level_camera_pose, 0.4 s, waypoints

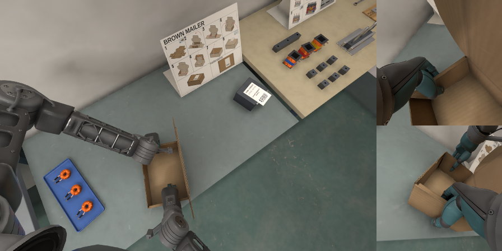R -79 846 -4, 1 100 -5, -21 5 98, 35, tips 15 18 125, 21 67 124, 4 69 124, -12 64 122. L -139 823 205, 5 97 -23, 18 -23 -96, 9, tips 15 -37 122, 20 -61 124, 4 -61 125, -12 -61 120. Base. Head 26 69. Camera 1644, 0 93 36, 100 0 0
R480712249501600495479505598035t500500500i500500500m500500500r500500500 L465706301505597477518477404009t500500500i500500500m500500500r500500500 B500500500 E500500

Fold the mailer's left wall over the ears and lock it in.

R481713249502600493480507598035t500501500i500502501m500500501 L465706301505597477518476405000t504477491i499520493m500513495r500503500
